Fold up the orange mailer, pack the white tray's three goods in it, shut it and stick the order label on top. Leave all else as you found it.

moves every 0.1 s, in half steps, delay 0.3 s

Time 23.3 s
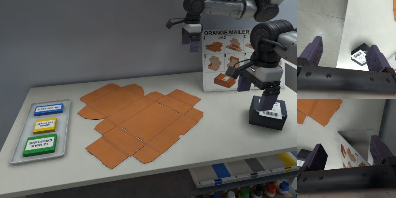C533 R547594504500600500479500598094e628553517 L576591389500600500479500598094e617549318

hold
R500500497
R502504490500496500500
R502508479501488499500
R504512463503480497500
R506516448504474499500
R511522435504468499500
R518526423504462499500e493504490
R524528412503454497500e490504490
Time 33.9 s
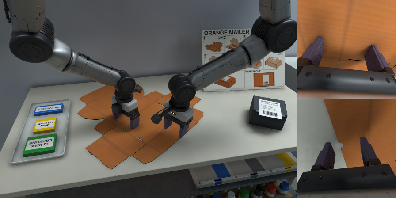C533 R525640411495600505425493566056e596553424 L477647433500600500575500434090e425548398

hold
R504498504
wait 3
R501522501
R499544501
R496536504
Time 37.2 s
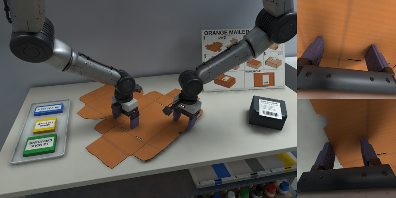C533 R535643429496600504425494566057e602548433 L477647434500600500575500434090e425548399

R468464530503500503500
R459474538507500507500
R453488544508500509500
R452502545508500509500
R453518544508500509500
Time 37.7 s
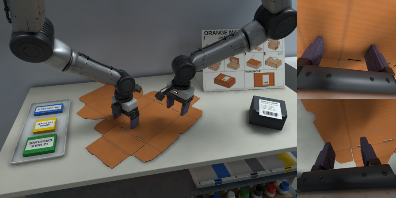C533 R527632435494600505425492566056e602547438 L477647434500600500575500434090e425549398

R459532538508500509500
R471540530
R481542521
R488536511
R494524505501500501500
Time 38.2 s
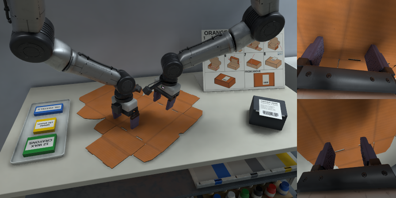C533 R514634447485598513426481565056e593550441 L477647434500600500575500434090e425549398

R501512501
R506498497
R515470489
R526444481499500499500
R541442467495500494500e552480509
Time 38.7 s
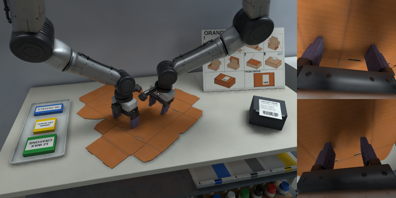C533 R510642450484598514427479565056e586552441 L477647434500600500575500434090e425549398

R551450458490500490516e548480507
R561458454484500482500
R571464456480500475500
R585476456485500481500
R595488455
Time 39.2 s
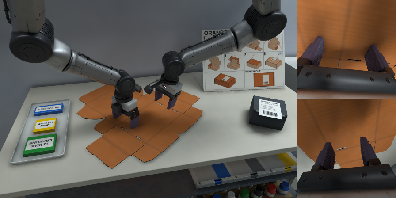C533 R518630444488599511426484565056e597548442 L477647434500600500575500434090e425549398

R605498460497500497500
R603502469
R592506485
R578510496
R545508501
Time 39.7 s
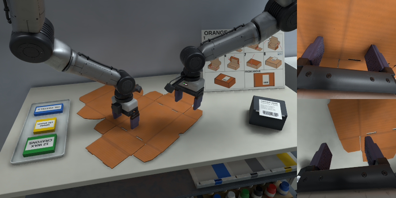C533 R541624432500600500425500566072e612540440 L477647434500600500575500434090e425549398

R517502501
hold
hold
hold
hold
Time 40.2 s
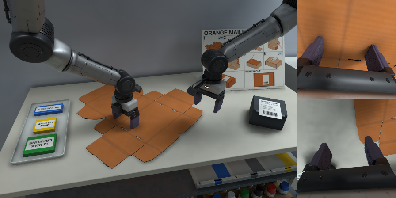C533 R556626430500600500425500566072e622532439 L477647434500600500575500434090e425549398

R501502499
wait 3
R485490490501500501484
R464484476
R436494461503500503500
R415508451504500504500
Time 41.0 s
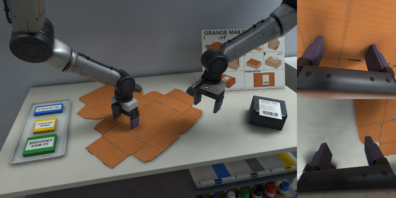C533 R556626430500600500425500566072e622532439 L477647434500600500575500434090e425549398

R404516444504498504500
R406522446504498504500
R424536456
R449550469501500501500
R474554484501500501500
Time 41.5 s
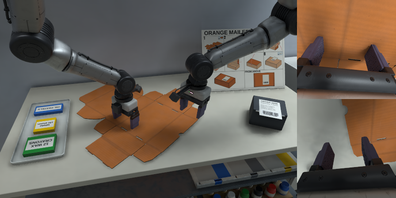C533 R537626420497600503425496566056e611544432 L477647434500600500575500434090e425549398

R493550493
R501530499
hold
R503500500
hold
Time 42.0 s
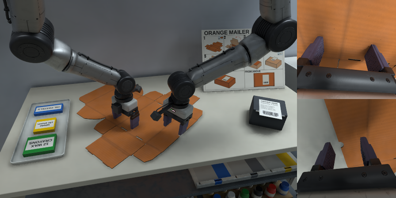C533 R524639412495600505425493565056e597553425 L477647434500600500575500434090e425549398

R503504500
R501522501
R500540503
R500536503
R497518506
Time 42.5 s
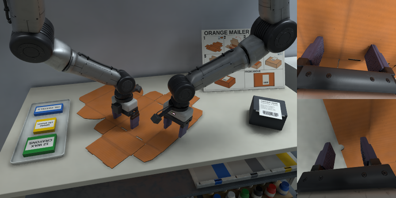C533 R524641412495600505425493565056e596553425 L477647434500600500575500434090e425549398

R484506515
R474502525
R478500523
R481496521
R481492521
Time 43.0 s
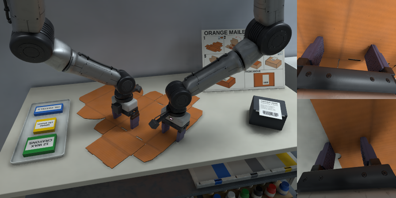C533 R523647414496600504424495565057e592555424 L477647434500600500575500434090e425549398

R481488518
R483482514
R483476514
R480472516
R484474515
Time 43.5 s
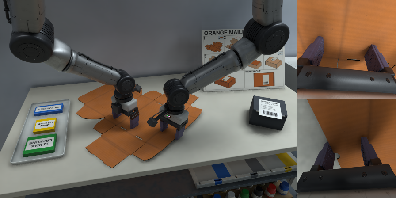C533 R522646415497600503424496565058e591555426 L477647434500600500575500434090e424549399

R507488507
R534504504
R560516523
R566524545e536476529
R556522557
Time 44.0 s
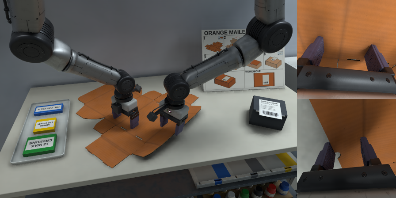C533 R522641416496600504424494565056e593554427 L477647434500600500575500434090e425549399

R541516552
R516508537
R494500522
R487486509
R491474505
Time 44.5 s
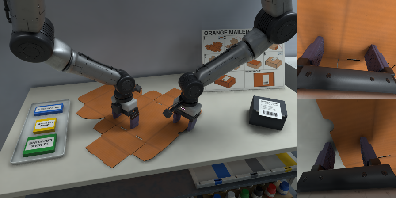C533 R536646428495600505425493565056e601549433 L477647434500600500575500434090e425549398

R487462509
R481454515
R472452523
R465454530
R455462540504500507500
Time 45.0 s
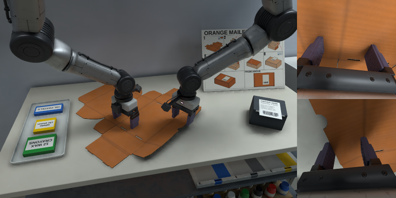C533 R534640431496600504424494565057e602547436 L477647434500600500575500434090e425548399

R448474546508500512500
R443488550511502512500
R445502549511502512500
R448518546510500510500
R455536540508500509500
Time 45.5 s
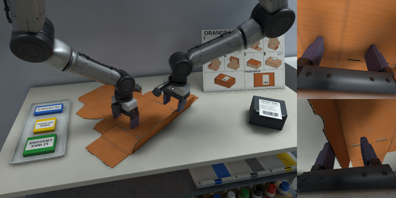C533 R523630439492599507424489565057e600546441 L477647434500600500575500434090e425548399

R466544531507502507500
R478544521
R487540512
R491540511
R494536508
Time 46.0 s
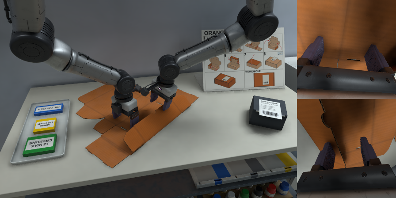C533 R512636449485598513426480564057e590550443 L477647434500600500575500434090e425548399

R497528506
R507498496
R522466482506500503500
R539452469501500499500
R551452458493500493516
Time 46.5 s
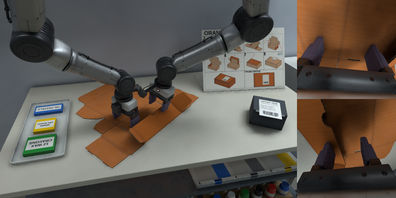C533 R510639450486598511426482565056e586551443 L477647434500600500575500434090e425548399

R562458455485500484500
R571462456481500477500
R586474455486500483500
R599488454493500493500
R606498458
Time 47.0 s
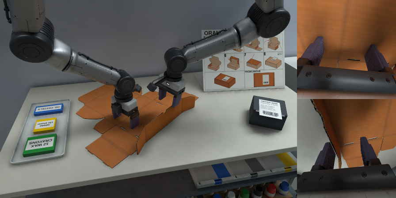C533 R522627442494600505425492565056e598547443 L477647434500600500575500434090e425549399

R603502469
R594508483
R578510496
R545506501
R517502498
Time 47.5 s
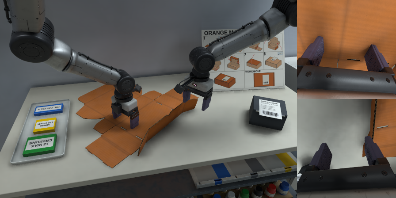C533 R548625432500600500424499565072e616537440 L477647434500600500575500434090e425549399

hold
hold
R501546516499498499500
R499586531
R496570542500498500500
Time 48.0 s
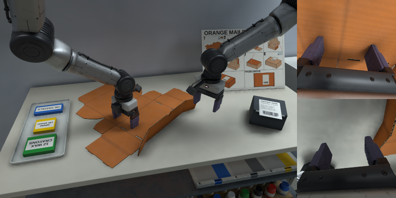C533 R556626432500600500424500565072e622532440 L477647434500600500575500434090e425549399

R497532552
R498510571
R494502582
R485500577
R470500558
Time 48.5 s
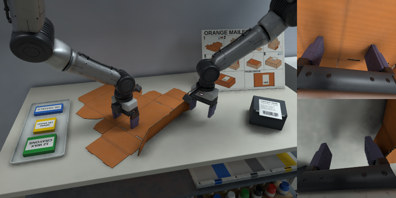C533 R554640443500600500423500564072e615537442 L477647434500600500575500434090e425549399

R454500524
R444500495
R437500480
R439500473500500500494e460524499
R450500464
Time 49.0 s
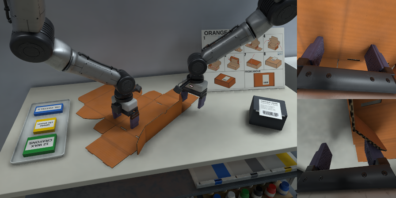C533 R546640457500600500424500564072e608538449 L477647434500600500575500434090e425549398

R463500458500500500480
R475500450
R485500451500500500469
R494500462
R498500474500500500473
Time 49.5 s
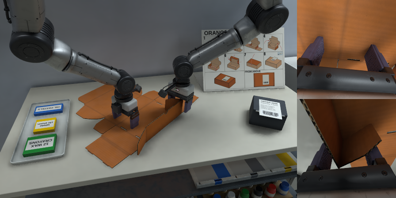C533 R532640448500600500424500565064e598544447 L477647434500600500575500434090e425549399

R488502478
R478502479500500500477
R482500487
hold
L503518494
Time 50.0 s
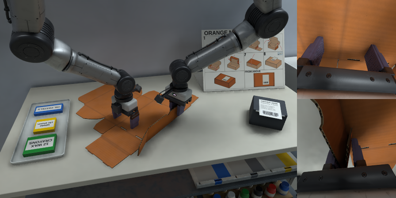C533 R528640440500600500424500565020e597547443 L477647434500600500575500434090e425549399

R500500494499498499510
hold
hold
hold
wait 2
R503496500500500500518
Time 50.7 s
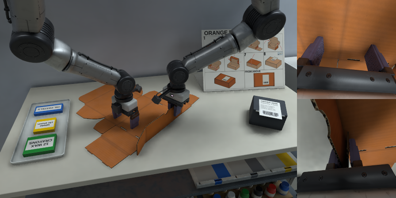C533 R527640439500600500424500565020e595548442 L477647434500600500575500434090e425549399

R504478502
R507458507500500500525
R508438517
R506430530499506499500
R498446562497540500500
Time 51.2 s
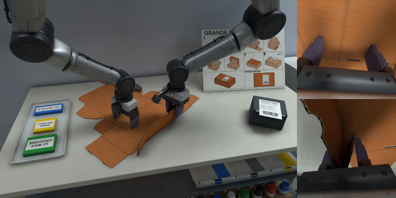C533 R526638439500600500424500565040e596548443 L477647434500600500575500434090e425549399

R490468594496574498500
R482492610496590498500
R477510610496594498500
R474530604494596500500
R470542597496594501500
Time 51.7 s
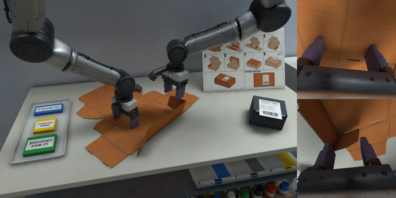C533 R526624453500600499445501584056e600543448 L477647434500600500575500434090e425549399

R459552582497590500500
R450554566496584498500
R453548549497568500500
R466536534499550499500
R484520518501528499500
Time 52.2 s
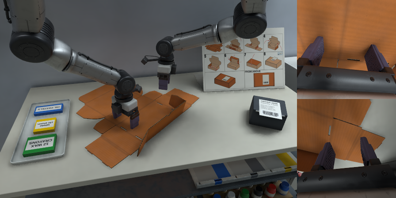C533 R517632480497600495530506595056e583550448 L477647434500600500575500434090e425549399

R496508504
R504502499
hold
R504504499
R506524497
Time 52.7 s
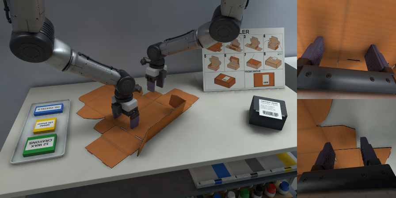C533 R508640488495600494565507576056e567552448 L477647434500600500575500434090e425549399

R504542493500502500500
R502536493
R499518493
R493506487
R489502480
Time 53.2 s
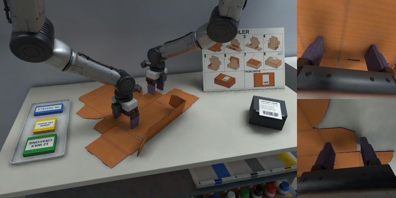C533 R509645488495600495565507576056e564552448 L477647434500600500575500434090e425549399

R491500481
R493498484
R495496486
R493492484
R492484483
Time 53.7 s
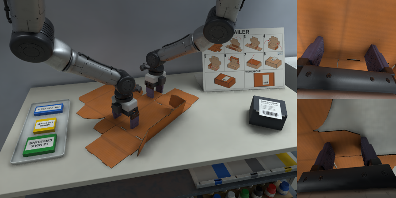C533 R507647486496600496565506576058e561553447 L477647434500600500575500434090e425549398

R491476481
R487468477
R481464471e520500498
R476464465
R469468458494500503500
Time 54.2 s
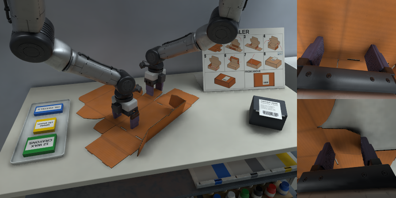C533 R507642486496600496565505576058e565553446 L477647434500600500575500434090e425549398

R461474449487500509500
R455482441480500519500
R451496436475500523500
R448514433472498523500
R453536438472498523500
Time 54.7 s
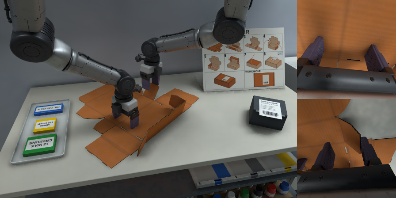C533 R502631480495600494565507575058e569553445 L477647434500600500575500434090e425548398

R462552451477500522500
R473550465484500515500
R481544474
R491536484
R497524491
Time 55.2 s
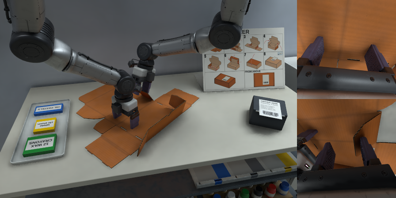C533 R490634466478594474562534571056e564556440 L477647434500600500575500434090e425549399

R502512496
R504498499
R512472507
R522444521501500499500
R536442535510500490500
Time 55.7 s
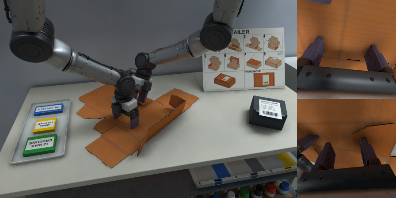C533 R487642462476593472560537571056e557556439 L477647434500600500575500434090e425549399

R544458535520500481500
R562482502531500471500
R578504460536500469500
R563530424528500477500
R534546416515500486500
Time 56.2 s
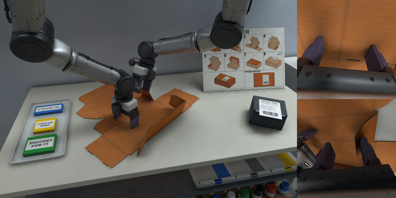C533 R493630469482596480563527573056e567555441 L477647434500600500575500434090e425549399

R513534444
R506512480
hold
R503500497500500500500
hold
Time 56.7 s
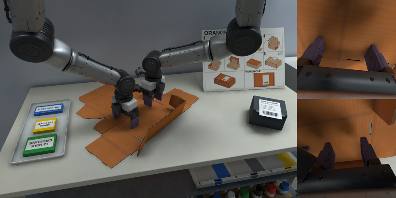C533 R505637453500600500565501576056e576557430 L477647434500600500575500434090e425549399

hold
R503502500
hold
R501510499
R503526497
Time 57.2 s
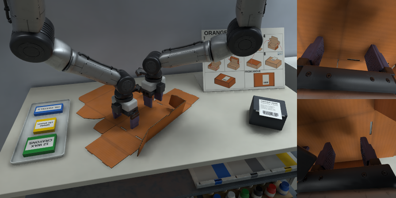C533 R505637454500600500565500576056e576557430 L477647434500600500575500434090e425549399

R503534497 L502496496500500500482
R503532497 L499458499500498500500
R499526499 L505422490
R497520503 L515410469e451480494
R501516501 L537422438
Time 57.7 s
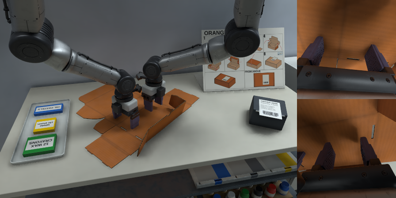C533 R506642453500600500565500576056e574558429 L477645433500600500575500434090e424549398

R501514499 L558438410
R499514499 L571456395
R500514500 L579472394e535530462
R500516500500500500500 L586488395e554534464
L591498398e568536461
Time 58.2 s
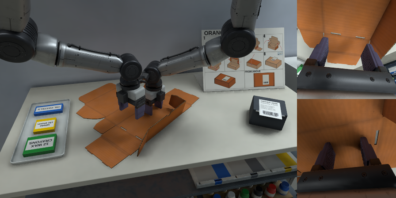C533 R505647453500600500565500576056e571558429 L487625419500600500575500434072e415546394

L587508405e571534458
L574520415e568530458
L547546436e553522466
L512578466e535512479
R500518500 L478580491
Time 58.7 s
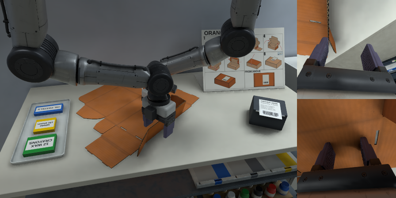C533 R505647453500600500565500576056e571558429 L510624392500600500575500434072e430555383

L452550498
L432520498
L417506496
L414502501e428480496
L422500516e439478508
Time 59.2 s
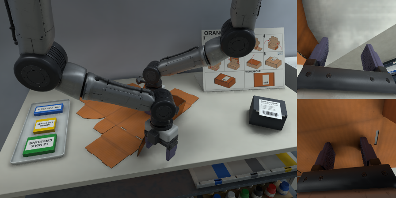C533 R505647453500600500565500576056e571558429 L508639385500600500575500434072e436558377

L448500535e463484519
L481500553e492492529
L504500565e512498536
L513500567e520498539
L519500561500498500494e526500539
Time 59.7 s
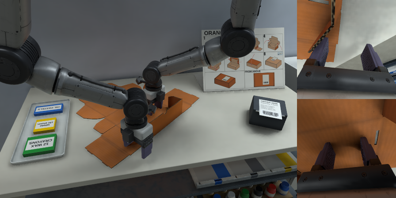C533 R505647453500600500565500576056e571558429 L491640389500600500575500434072e420553378

L528498553
L537498539500500500480
L540500531
L536500518500500500475
L527500508
